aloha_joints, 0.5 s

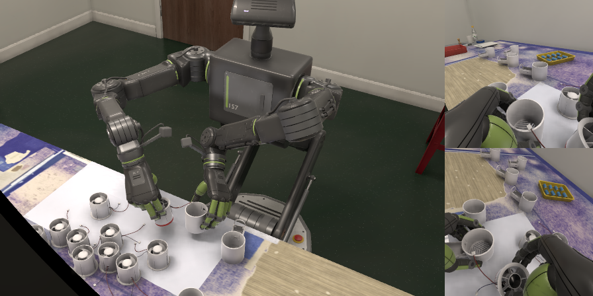R joints 85 28 -74 81 -88 73 -160, 529 -34 90, -33 12 -94, 76 63 -18, 39, tips 13 14 125, 23 68 125, 6 68 124, -10 43 55, -22 42 51. L joints 111 9 -122 118 -123 97 3, 483 61 51, 56 -16 -81, -46 -87 -15, 49, tips 26 -11 125, 23 -78 126, 4 -74 126, -13 -62 121, -28 -67 109. Torso joints 227. Camera 1228 526 941, -71 -38 -60, -49 87 2
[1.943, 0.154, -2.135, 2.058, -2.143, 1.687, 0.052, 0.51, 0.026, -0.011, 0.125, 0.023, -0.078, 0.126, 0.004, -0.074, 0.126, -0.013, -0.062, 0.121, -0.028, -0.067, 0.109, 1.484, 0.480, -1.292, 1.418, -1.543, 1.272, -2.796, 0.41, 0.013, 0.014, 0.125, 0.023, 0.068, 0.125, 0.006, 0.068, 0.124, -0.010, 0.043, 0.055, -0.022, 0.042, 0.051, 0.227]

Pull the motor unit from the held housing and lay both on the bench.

[1.940, 0.153, -2.137, 2.057, -2.146, 1.687, 0.055, 0.36, 0.025, -0.068, 0.102, 0.021, -0.044, 0.115, 0.005, -0.054, 0.119, -0.012, -0.059, 0.120, -0.028, -0.067, 0.109, 1.479, 0.482, -1.294, 1.423, -1.548, 1.266, -2.794, 0.25, 0.018, 0.053, 0.114, 0.021, 0.052, 0.120, 0.006, 0.054, 0.119, -0.010, 0.043, 0.055, -0.022, 0.042, 0.051, 0.227]
